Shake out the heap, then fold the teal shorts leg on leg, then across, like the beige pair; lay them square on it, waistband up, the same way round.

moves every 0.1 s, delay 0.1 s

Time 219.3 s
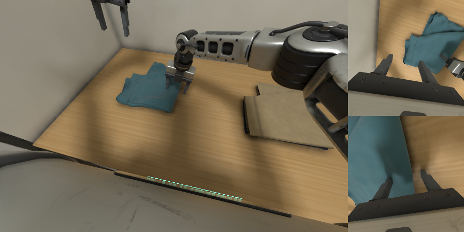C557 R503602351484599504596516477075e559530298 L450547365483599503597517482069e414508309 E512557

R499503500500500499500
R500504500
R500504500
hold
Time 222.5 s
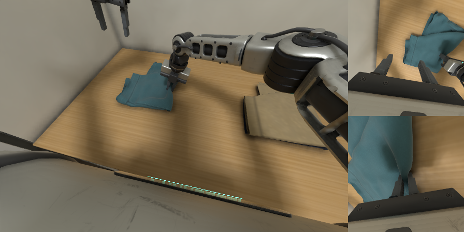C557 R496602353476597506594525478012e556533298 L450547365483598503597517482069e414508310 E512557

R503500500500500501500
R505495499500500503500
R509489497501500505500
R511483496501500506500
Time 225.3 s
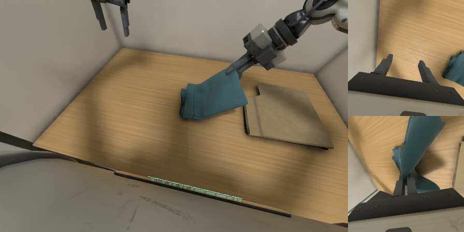C557 R549566335449585512583552480008e615522268 L450547365483599503597517482069e414508309 E512557

hold
hold
hold
hold
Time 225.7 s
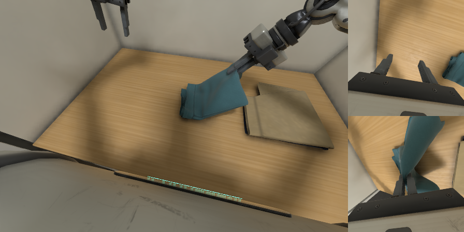C557 R549567335449585512583552480008e616522267 L450547365483599503597517482069e414508309 E512557

R505498499
R510496497
R516494496500500501500
R520493495
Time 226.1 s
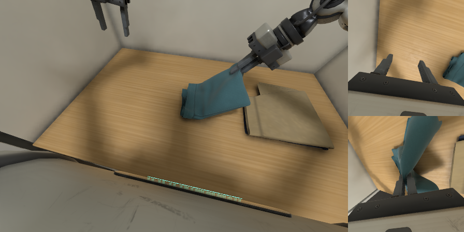C557 R552566334449585512583552480008e617522266 L450547365483599503597517482069e414508309 E512557

R524493493
R526492493501499501500e509496484
R526493493
R526495493
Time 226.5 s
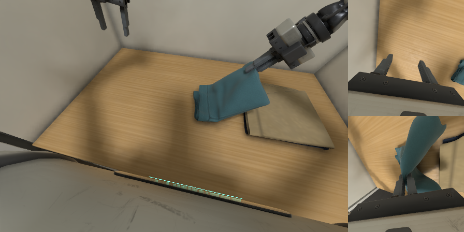C557 R563562331448585512582553481008e620521260 L450547365483598503597517482069e414508309 E512557

R527496493
R527497493
R527497492
R527498493
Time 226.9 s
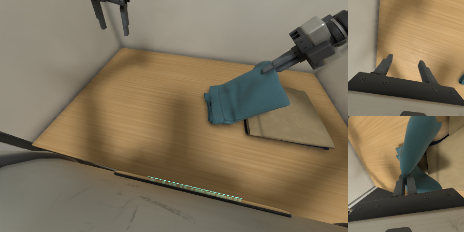C557 R575561328448585512582553481008e624522253 L450546365483599503597517482069e414508309 E512557

R527499493
R527501493
R528502493
R528503493
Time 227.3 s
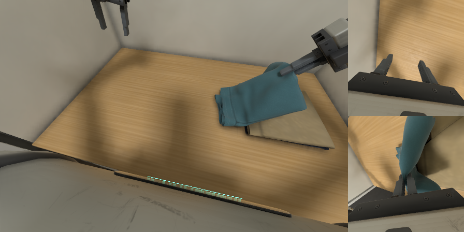C557 R587561325448585512582553481008e626523248 L450546365483599503597517482069e414508309 E512557

R528503492
R528504493
R527505493
R526506493
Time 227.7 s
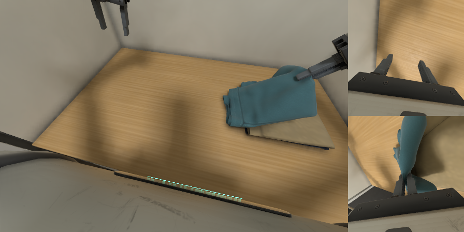C557 R599563322448584512582554481008e627524244 L450546365483599503597517482069e414508309 E512557

R525506493
R524508494
R523511494500500499500
R522514495e500499497
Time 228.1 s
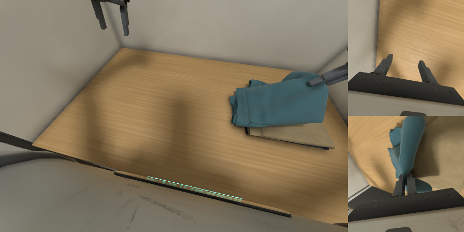C557 R610566319448585512582553481008e628525241 L450546365483599503597517482069e414508309 E512557

R521518495499500498500
R521520495
R520522495499500498500
R519523495500500497500
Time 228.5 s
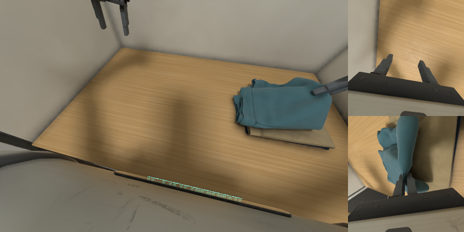C557 R619574317450586511583552480008e628526241 L450546365483599503597517482069e414508309 E512557

R517523495500500496500
R517523496499501496500
R515522497499500495500
R512521497499500494500
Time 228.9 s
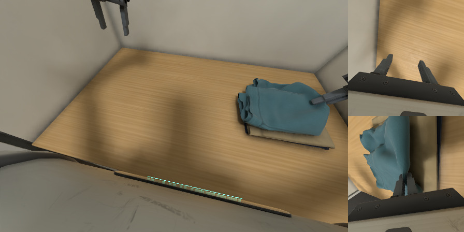C557 R627584315454588511586547480008e628528241 L450546365483599503597517482069e414508309 E512557

R509516498499500495500
R507512498499500496500
R504507499
hold
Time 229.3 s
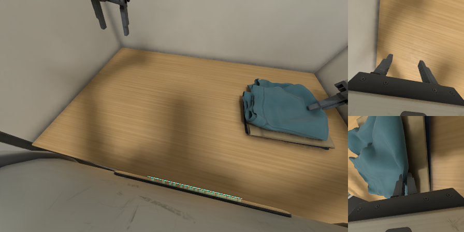C557 R630591314460591510589541480008e628530242 L450546365483599503597517482069e414508309 E512557

hold
hold
hold
E491499
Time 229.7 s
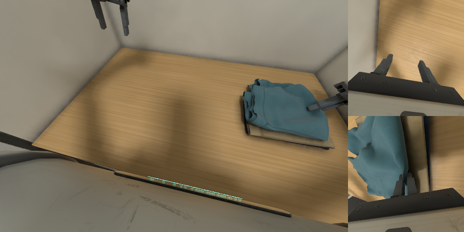C557 R630591314460591510589541480008e628530242 L450546365483599503597517482069e414508309 E512557

E468494
E435487
E405480
E387476
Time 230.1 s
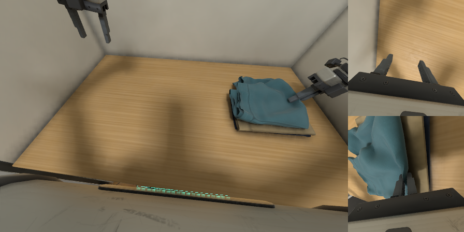C556 R615592334459591503591541495008e625531262 L428547355483599500598517498069e403509293 E502555

E387475
E404479
E437486
hold
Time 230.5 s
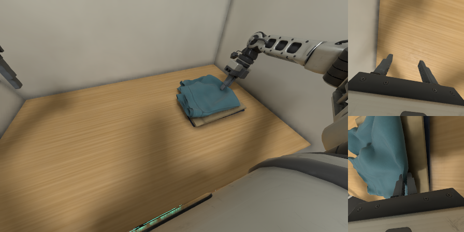C550 R562593371461591486585541533008e601532309 L384549313484599493590517539069e386510246 E478550

hold
hold
hold
hold
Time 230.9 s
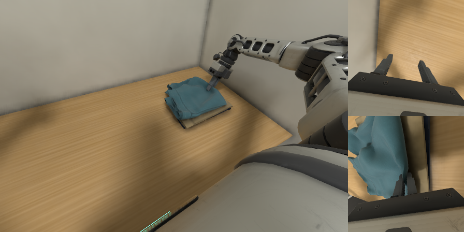C549 R546594376463591482581541542008e592533320 L376549299485599491586517549069e385511233 E471549

hold
hold
R503501501501501496500
R507502501502501494500
